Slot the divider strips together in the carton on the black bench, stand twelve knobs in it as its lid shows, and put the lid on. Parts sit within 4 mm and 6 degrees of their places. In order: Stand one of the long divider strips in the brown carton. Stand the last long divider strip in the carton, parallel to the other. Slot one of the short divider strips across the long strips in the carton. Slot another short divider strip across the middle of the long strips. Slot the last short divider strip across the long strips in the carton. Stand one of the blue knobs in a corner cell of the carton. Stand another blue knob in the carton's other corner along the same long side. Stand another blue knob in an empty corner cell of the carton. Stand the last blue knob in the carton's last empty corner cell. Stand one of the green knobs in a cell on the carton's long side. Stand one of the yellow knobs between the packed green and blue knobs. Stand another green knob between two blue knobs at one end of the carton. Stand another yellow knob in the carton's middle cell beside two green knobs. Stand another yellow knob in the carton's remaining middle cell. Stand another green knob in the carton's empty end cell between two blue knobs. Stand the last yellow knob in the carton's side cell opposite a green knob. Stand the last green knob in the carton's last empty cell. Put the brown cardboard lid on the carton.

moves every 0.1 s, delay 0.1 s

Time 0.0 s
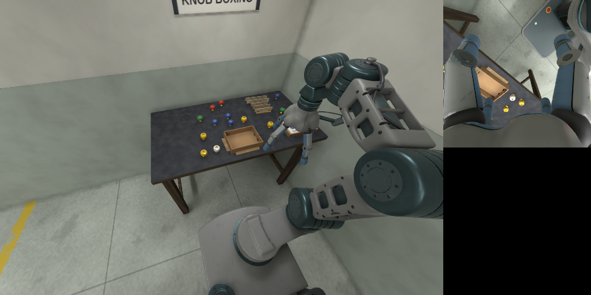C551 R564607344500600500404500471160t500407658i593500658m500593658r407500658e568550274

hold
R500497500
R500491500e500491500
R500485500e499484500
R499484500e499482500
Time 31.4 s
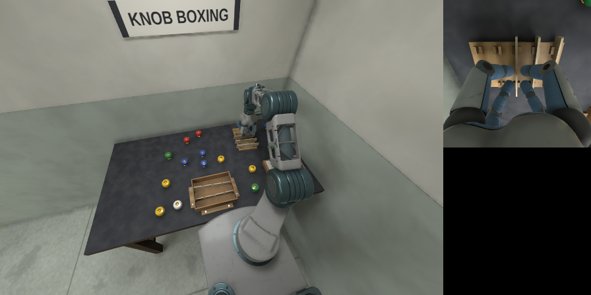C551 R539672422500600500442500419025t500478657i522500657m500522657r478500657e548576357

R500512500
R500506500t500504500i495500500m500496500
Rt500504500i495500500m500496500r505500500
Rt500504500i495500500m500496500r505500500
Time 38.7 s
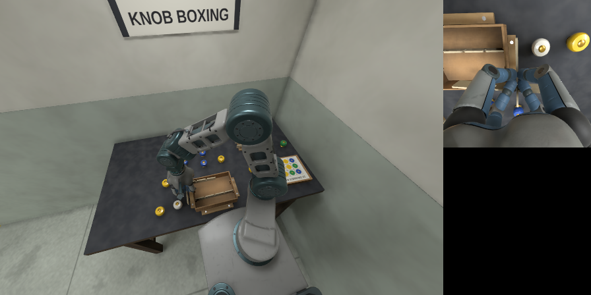C551 R457665324501600500415501553006t500488656i512500657m500513656r488500656e512555316

R496522500501500501500e487511500
R501509500
hold
hold
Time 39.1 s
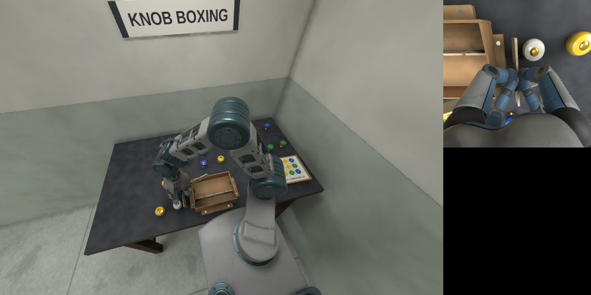C551 R452673323501600501415500553006t500488656i513500657m500514657r489500656e504560316

hold
R502505501
R502512501498499501500
R503519500497499502500t500509495i482501489m501483490r515501492
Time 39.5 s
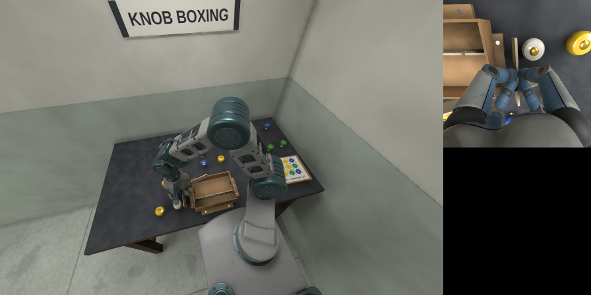C551 R452673323501600502415500553006t500488656i513500657m500514657r489500656e505559316

R504522501
R504523501
R505524501
R505524502t500507496i485500492m500486492r511500494
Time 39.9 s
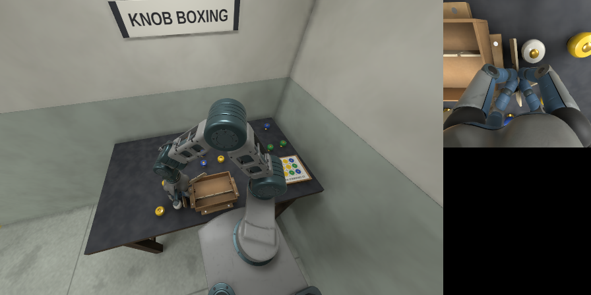C551 R451676324500600503415499553008t500488656i514500658m500515657r490500655e502561317

R505524502t500502499i495500498m500495498r504500499
Rt500499500i501500500m500501500r499500500
Rt500497500i503500500m500503500r496500501
Rt500494500i504500499m500504499r494500501
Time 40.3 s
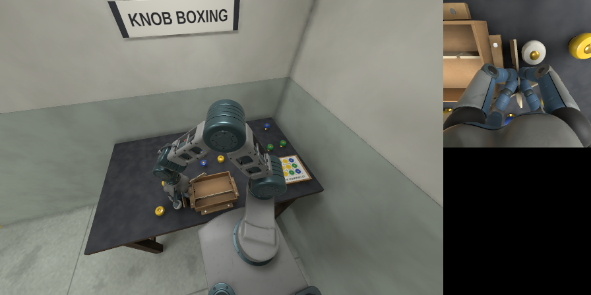C551 R451677323501600505415498553010t500488656i515500658m500517658r490500655e501561316

Rt500491501i508500499m500506499r489500501
R502500501i508500499r491500501
Ri504500500m500502500
Rt500499501i502500500r497500501
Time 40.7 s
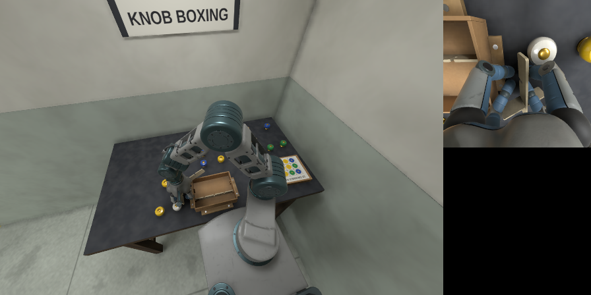C551 R453682323499600500415500552025t500479656i522500657m500523657r480500656e501562317

R500496500t500499501
R500493500i499500499m500498499r501500500
Rt500504498i492500497m500493497r506500497
Rt500499500i499500500m500500501r499500500
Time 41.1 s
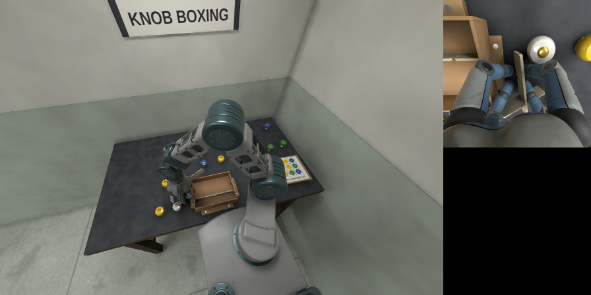C551 R453680323499600499415500552026t500478657i523500657m500523657r478500657e502562317

R501500500t500499500i501500501m500501501r498500501
Rt500502501i499500502m500498501r501500502
Rr502500501
Rt500504500i496500500m500496500r504500500
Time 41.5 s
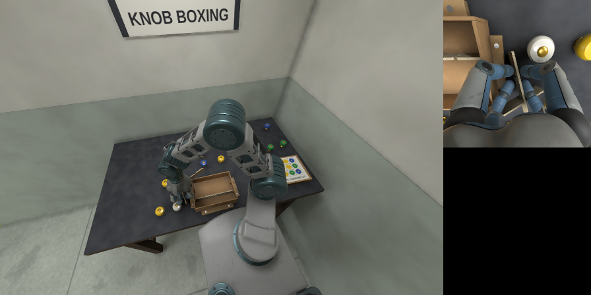C551 R453680323499600499415500552024t500478657i521500657m500521657r479500657e502562317

Rt500505500i495500500m500496500r505500500
Rt500505500i495500500m500495500
Rt500501500i495500500m500495500r504500500
Rt500499500i500500499m500501500r505500500
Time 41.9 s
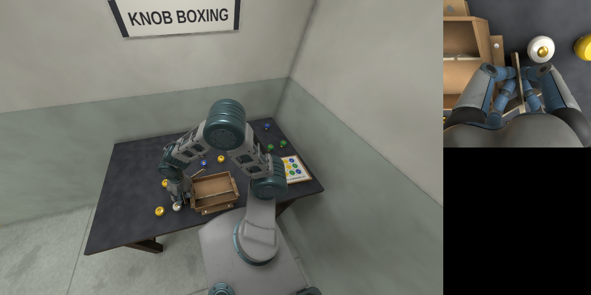C551 R453680323499600499415500552014t500484658i516500658m500517658r484500657e502562317

Rt500504498i496500497m500495497r504500498
Rt500509496i489500494m500489494r510500494
Rt500513494i482500491m500482491r516500491
Ri482500491m500482490r516500491
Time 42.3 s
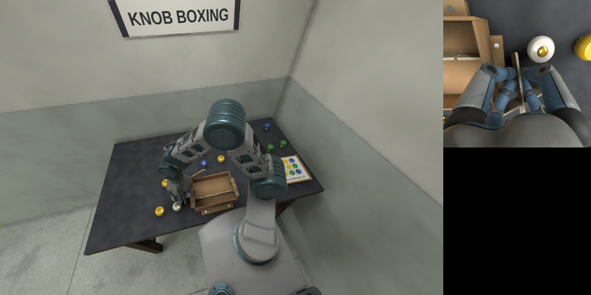C551 R453680323499600499415500552011t500485657i515500657m500516657r487500657e502562317

Rr514500492
Ri484500491
Rm500484491
hold
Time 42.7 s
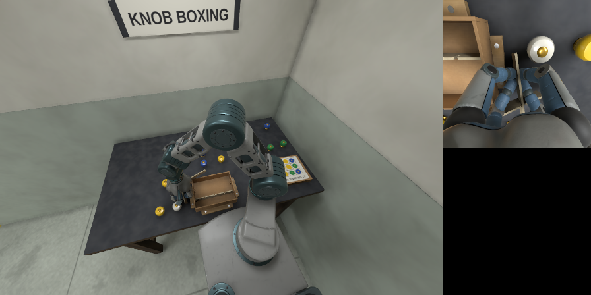C551 R453680323499600499415500552009t500486657i513500656m500514656r488500656e502562317

R500499500
R500487500
R503473501
R515465502
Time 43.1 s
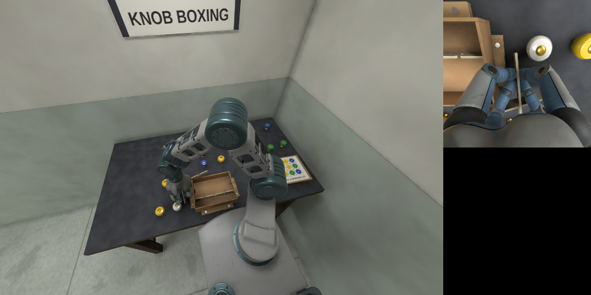C551 R453676323499600499415500552007t500487656i512500656m500513656r488500656e504561317

R530466502
R543478502500499500500
R548492502
R543504502
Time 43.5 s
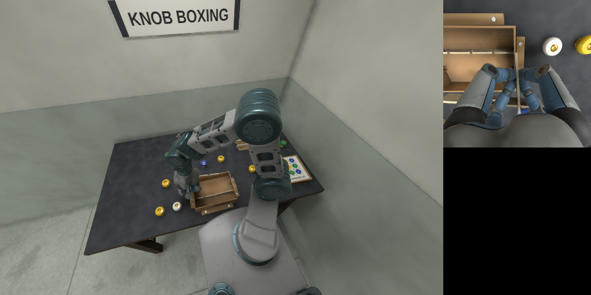C551 R467665324498600499414499552007t500487656i512500656m500513656r488500656e520554315

R533508501
R519507500
hold
hold
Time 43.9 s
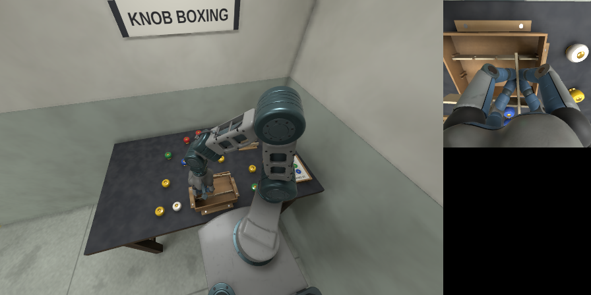C551 R478667324498600499414499552007t500487656i512500656m500513656r488500656e530552313

hold
hold
R499500501
R498500504500503499500
R497501506501506498500
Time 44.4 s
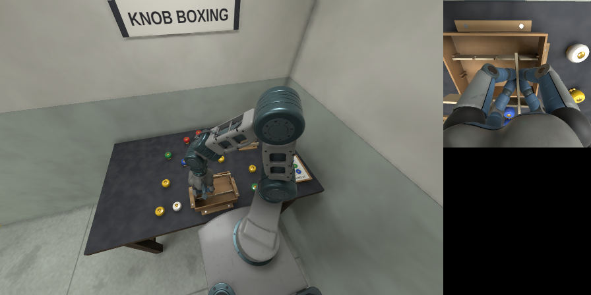C551 R478667325499600499414499552007t500487656i512500656m500513656r488500656e530552314

R497504505
R499508502
R501512500
R501513499
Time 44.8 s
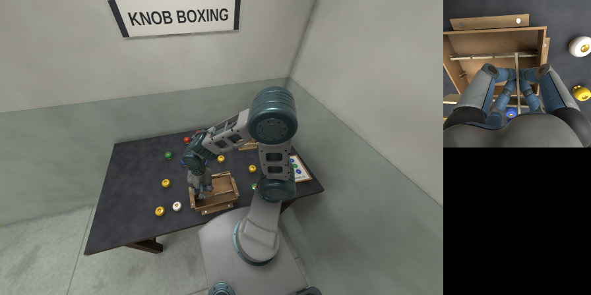C551 R477669326501600500417501556007t500487656i512500656m500513656r488500656e527553314

R500513500
R500513500
R500512500i485499492m501486492r515499491
R500511500
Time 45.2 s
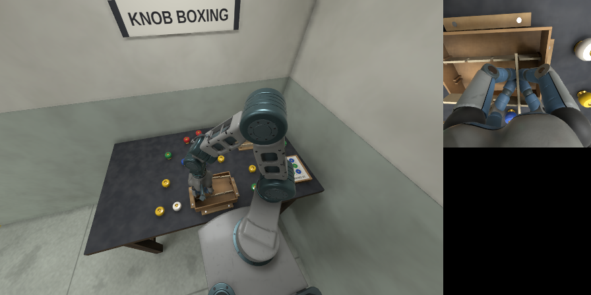C551 R478674326501600500417501556007t500487656i512500656m500513656r488500656e523554316

R500509500
R500508500t500510495i486499492m501487493r514499492
Ri485500491m500485492
hold
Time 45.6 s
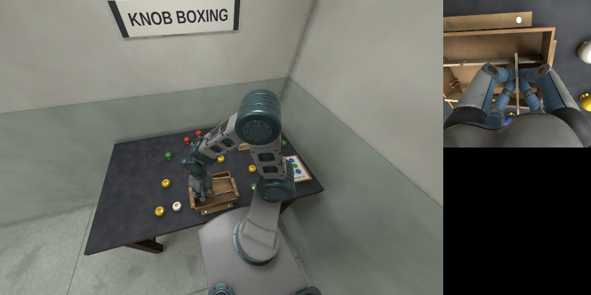C551 R477677326500600500417500556006t500487656i512500656m500512655r488500655e520555316

hold
R500495501
R500483501
R500473500
R501471500
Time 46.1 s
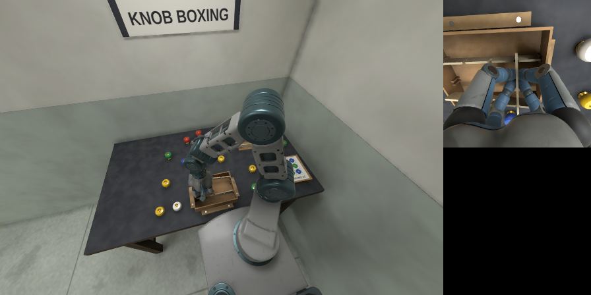C551 R478673326501600500417500556006t500487656i512500656m500513656r488500656e523554315

R500482500
R500493500
R500499500
hold
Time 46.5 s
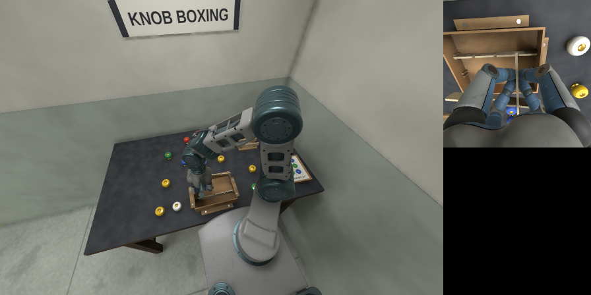C551 R478666326500600500417500556006t500487656i512500656m500513656r488500656e529552314

hold
R499503503499499500500
R498506505499498500500
R498509504
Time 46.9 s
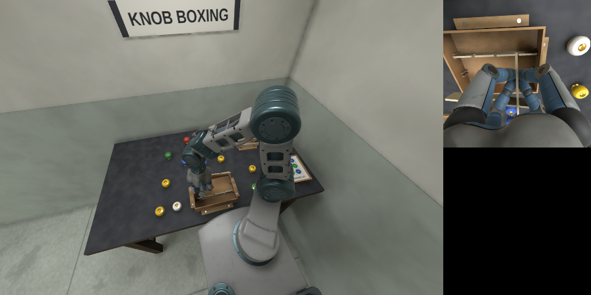C551 R477666327501600499417501555006t500487656i512500656m500513656r488500656e529552314

R499510501
R500512499
R500513500
R500514500e494506500
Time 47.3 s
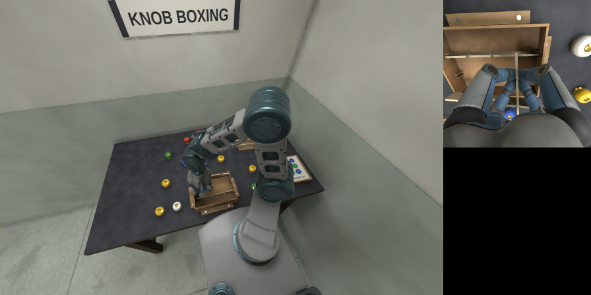C551 R477671328501600499416501555006t500487656i512500656m500513656r488500656e525553316

R500513500e494506500
R501512499
R499511500
R500509500
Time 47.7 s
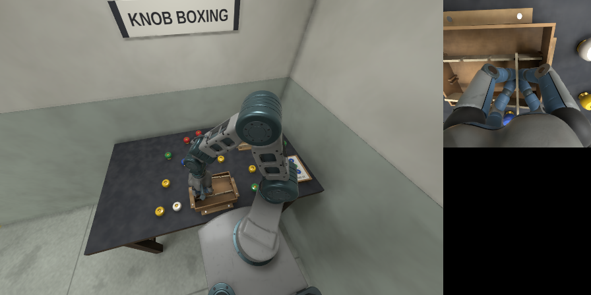C551 R477676327501600499416501555006t500487656i512500656m500512655r488500656e521556316

R500510500
R500510501500500500500
hold
hold
R500497501
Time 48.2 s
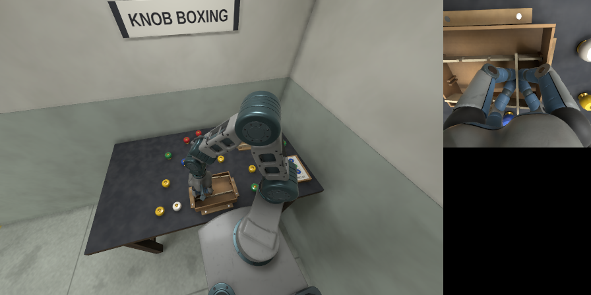C551 R476677328500600500416500554005t500487656i512500655m500512655r488500655e521556317

R501485501
R500474501
R501471500
R500481500
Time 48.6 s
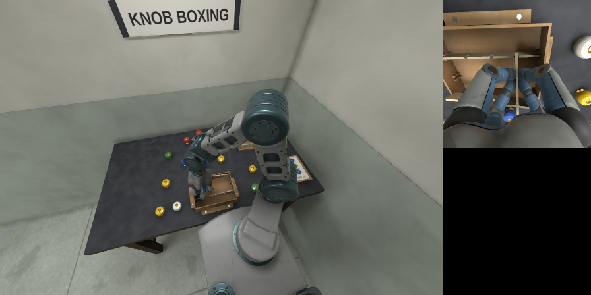C551 R477671328500600499416500554006t500487656i512500656m500512656r488500656e525554315

hold
hold
hold
R499502502500499500500
